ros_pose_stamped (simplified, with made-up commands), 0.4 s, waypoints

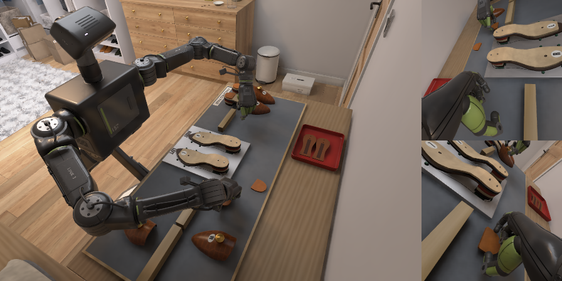R 540 -42 22, 0 0 -100, -1 100 0, 27, tips 17 18 107, 16 77 108, 6 44 67, -10 42 60, -21 40 55. L 430 354 89, -14 1 -99, -57 82 9, 27, tips 16 -18 106, 16 -76 108, 6 -44 74, -9 -40 66, -22 -39 59. Base. Camera 757 -474 775, -37 62 -69, 88 47 -5
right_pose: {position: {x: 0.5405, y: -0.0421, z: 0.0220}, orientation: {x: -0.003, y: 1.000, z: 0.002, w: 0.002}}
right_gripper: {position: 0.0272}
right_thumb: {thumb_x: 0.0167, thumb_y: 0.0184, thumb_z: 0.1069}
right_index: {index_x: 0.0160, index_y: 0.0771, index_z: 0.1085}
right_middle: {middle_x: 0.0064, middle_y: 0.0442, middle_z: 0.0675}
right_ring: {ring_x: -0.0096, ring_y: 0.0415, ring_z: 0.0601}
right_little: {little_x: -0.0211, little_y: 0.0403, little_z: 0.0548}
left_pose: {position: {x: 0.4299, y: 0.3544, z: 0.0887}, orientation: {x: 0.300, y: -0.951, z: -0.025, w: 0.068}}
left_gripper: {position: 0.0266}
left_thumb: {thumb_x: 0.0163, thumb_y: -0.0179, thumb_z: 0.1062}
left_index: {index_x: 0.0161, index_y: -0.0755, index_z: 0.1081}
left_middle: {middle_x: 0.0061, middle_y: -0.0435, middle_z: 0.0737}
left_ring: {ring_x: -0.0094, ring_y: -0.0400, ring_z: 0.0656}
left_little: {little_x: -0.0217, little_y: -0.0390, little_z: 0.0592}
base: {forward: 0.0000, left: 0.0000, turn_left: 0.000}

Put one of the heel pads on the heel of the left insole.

right_pose: {position: {x: 0.5350, y: -0.0327, z: 0.0797}, orientation: {x: -0.003, y: 1.000, z: 0.002, w: 0.002}}
right_gripper: {position: 0.0120}
right_thumb: {thumb_x: 0.0158, thumb_y: 0.0305, thumb_z: 0.1040}
right_index: {index_x: 0.0179, index_y: 0.0621, index_z: 0.1034}
right_middle: {middle_x: 0.0064, middle_y: 0.0436, middle_z: 0.0663}
right_ring: {ring_x: -0.0106, ring_y: 0.0427, ring_z: 0.0581}
right_little: {little_x: -0.0213, little_y: 0.0413, little_z: 0.0529}
left_pose: {position: {x: 0.4298, y: 0.3543, z: 0.0887}, orientation: {x: 0.300, y: -0.951, z: -0.025, w: 0.068}}
left_gripper: {position: 0.0264}
left_thumb: {thumb_x: 0.0164, thumb_y: -0.0177, thumb_z: 0.1061}
left_index: {index_x: 0.0158, index_y: -0.0756, index_z: 0.1081}
left_middle: {middle_x: 0.0061, middle_y: -0.0435, middle_z: 0.0738}
left_ring: {ring_x: -0.0094, ring_y: -0.0401, ring_z: 0.0657}
left_little: {little_x: -0.0215, little_y: -0.0389, little_z: 0.0593}
